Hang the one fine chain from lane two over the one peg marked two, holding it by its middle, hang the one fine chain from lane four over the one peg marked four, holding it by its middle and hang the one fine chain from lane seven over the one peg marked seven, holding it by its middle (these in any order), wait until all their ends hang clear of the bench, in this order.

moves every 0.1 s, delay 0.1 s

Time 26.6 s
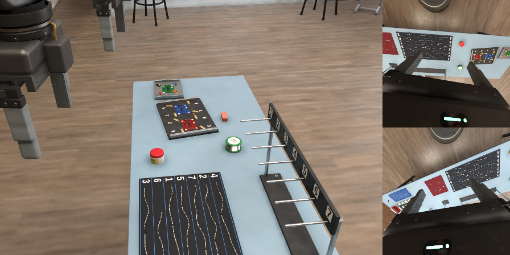C533 R452568354500600500504500600110e403504311 L458571447500600500504500600110e400506477

hold
L503504497500501500500
L508510493500503500500
L515519488500506500500
L521528483500509500460
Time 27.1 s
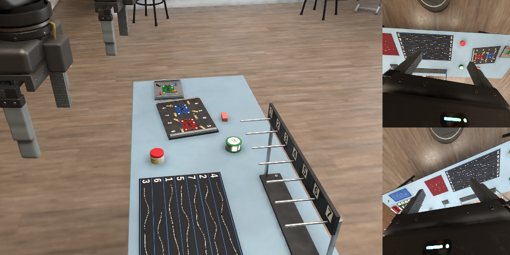C533 R452568354500600500504500600110e403504311 L460574446500600500507500600110e402507477

L525536480500512500460
L527541478500515500460
L527543478500516500460e537524491
L526544479500517499460
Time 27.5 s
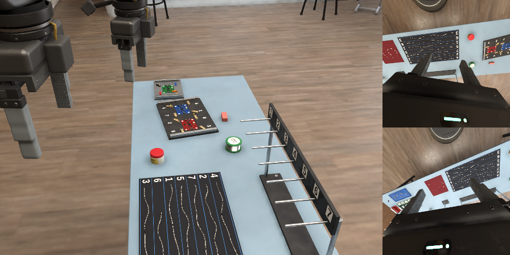C533 R452568354500600500504500600110e403504311 L470589437499600501525500597062e414513473

L526545479499518499460
L525545479499518499473e535530488
L525546480500518500500
L524546481500519500500e532534485
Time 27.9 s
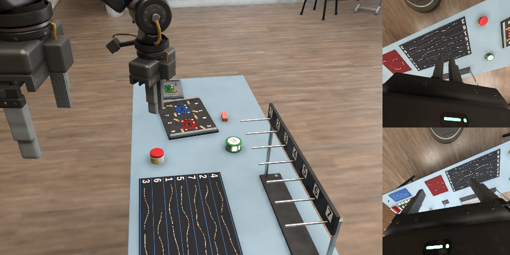C533 R452568354500600500504500600110e403504311 L480608429500600500548500588013e429524468

L523547481500519499500e530535484
L522547481500519499500e527535483
L522548482500519499500e525538482
L521549483499519500500
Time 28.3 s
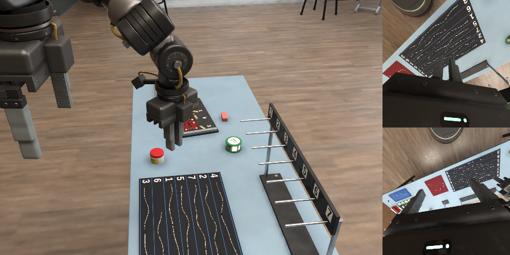C533 R452568354500600500504500600110e403504311 L490627421500600500570500571013e442538461

L520549484499518500500e521540480
L520549484500518499500e519540478
L519550484500517499500e516542478
L518551485500516499500e514545476
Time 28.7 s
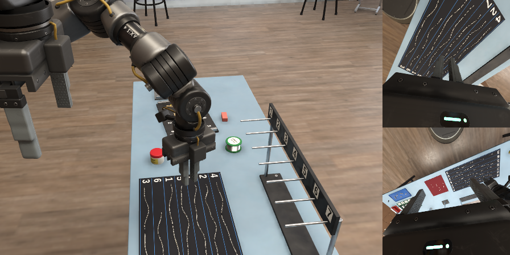C533 R452568354500600500504500600110e403504311 L498648414499600500586501551013e451555452

L517550487500515499500e511546478
L514546490500513499500e508544480
L511540493500510499500
L508534494500506499500
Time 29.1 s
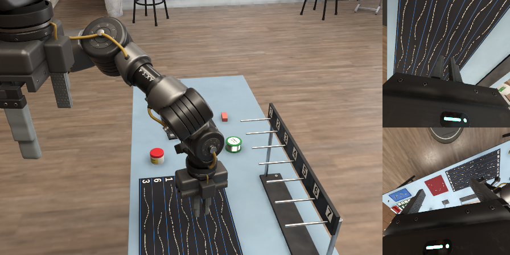C533 R452568354500600500504500600110e403504311 L504668409499600500595501533013e455573442

L505525497500503499500
L502518499
L501510500
hold
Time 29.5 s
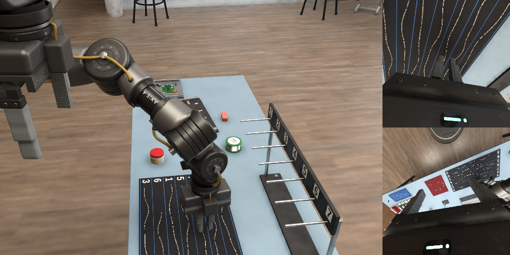C533 R452568354500600500504500600110e403504311 L506678407500600500596500529013e456583437

hold
hold
hold
L499507500
L498514500
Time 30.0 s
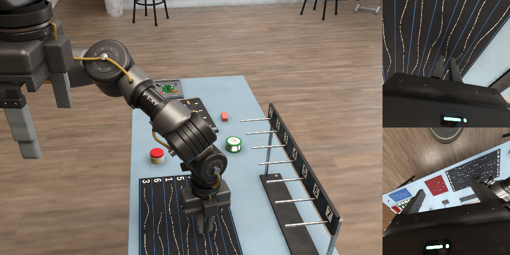C533 R452568354500600500504500600110e403504311 L506678407500600500596500529013e456584437

L498516499
L499512500
L500506500
hold
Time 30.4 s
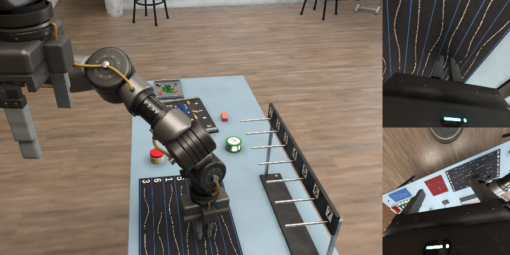C533 R452568354500600500504500600110e403504311 L506684407500600500596500529013e456588436

hold
hold
L500503500500500500487
hold
hold
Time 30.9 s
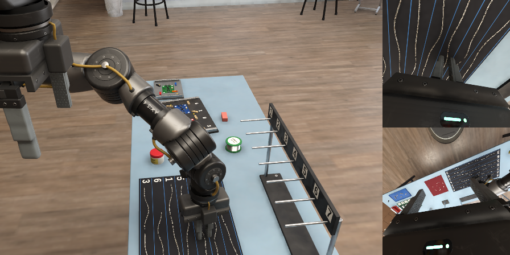C533 R452568354500600500504500600110e403504311 L506684407500600500596500529013e456588436

L500503501
L501501501
L501494501
L501483501500501499500
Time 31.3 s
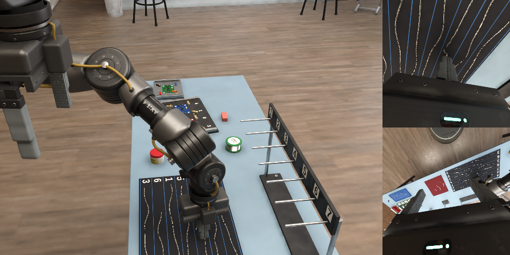C533 R452568354500600500504500600110e403505311 L505684407500600500596500529000e456588436

L500469500500503497500
L500458499500505495500
L500451499500508492500
L501448497499511489500
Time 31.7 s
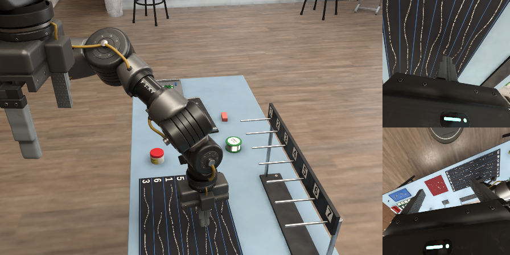C533 R452568354500600500504500600110e403504311 L506670407505600500597495524000e456579441

L502451497499512487500
L503457496499512487500
L503464495499512488500
L503469495499511489500
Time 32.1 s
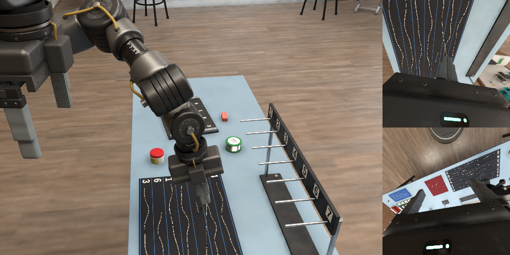C533 R452568354500600500504500600110e403504311 L507651406523597496597477507000e453563451

L503475495500509491500
L503477495500508492500
L503479494499508492500
L504478493499508491500
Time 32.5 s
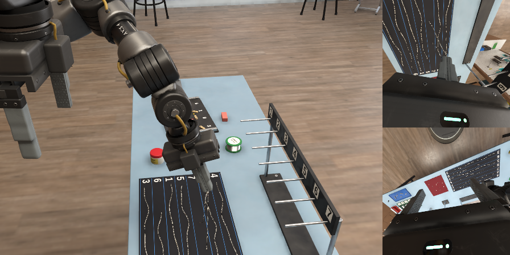C533 R452568354500600500504500600110e403504311 L508640404535593492593464495000e451555456

L506477489499509490500e494485503
L509475485499510489500
L513476477499511488500
L518478469499512487500
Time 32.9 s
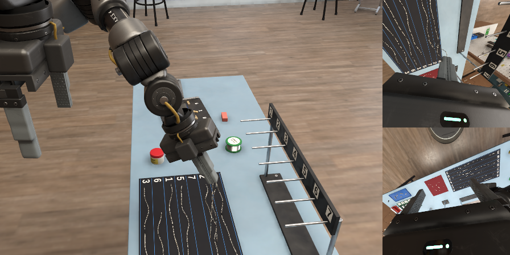C533 R452568354500600500504500600110e403504311 L511630398547587485585451483000e448550459

L524484462500512488500
L527490458500510489500
L528496458499507492500
L526499461499504495500
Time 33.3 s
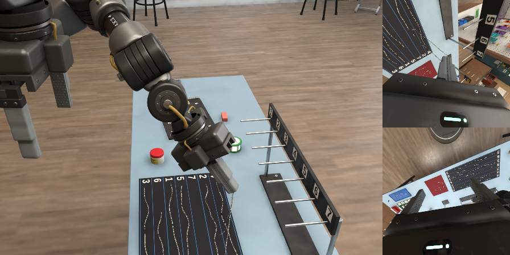C533 R452568354500600500504500600110e403504311 L521624383557578476573438471000e449550451

L524501468e503512460
L521502474
L518502480
L515503485
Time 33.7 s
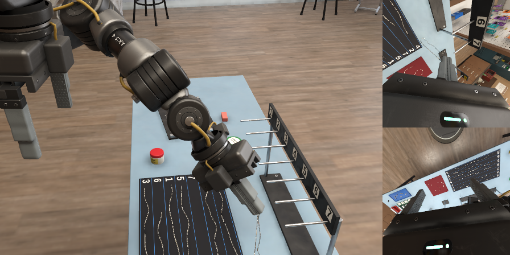C533 R452568354500600500504500600110e403505311 L531625370559577474570436470000e450556435

L513503491
L509503495
L505501498
L501500499
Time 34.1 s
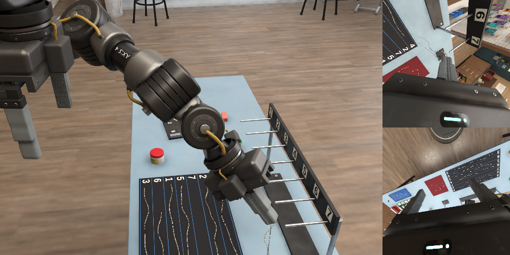C533 R452568354500600500504500600110e403505311 L535626366559577474570436470000e451560427

hold
hold
hold
hold
